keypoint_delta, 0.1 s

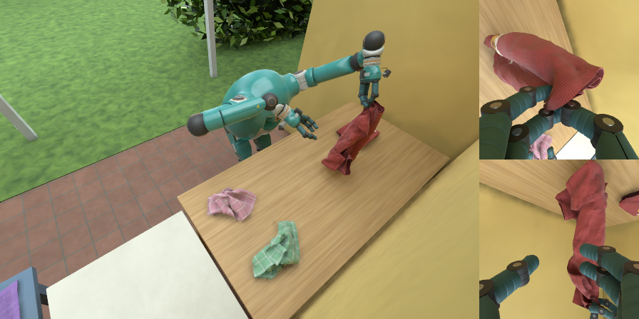R 329 652 710, 84 49 -21, 20 8 98, 45, tips 0 -31 145, 12 31 147, -12 31 147. L 534 543 761, 8 83 -55, 10 -56 -82, 0, tips 0 -2 142, 12 -14 146, -12 6 141. Base. Camera 1763, 2 76 65, 100 -2 0

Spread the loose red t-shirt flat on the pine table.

R511500494517478512508482504t500500500i500500499m500500499 L503501495501498500496498499t500477483i500524488m500512492
